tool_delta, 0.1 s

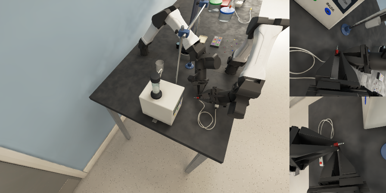R 219 629 422, 1 77 -63, -89 30 35, 6. L 215 607 408, -50 74 45, 16 -44 89, 16. Camera 1479, -9 81 58, 99 11 0

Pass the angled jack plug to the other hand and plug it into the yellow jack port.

R499500500500500500495 L500497500500500500487
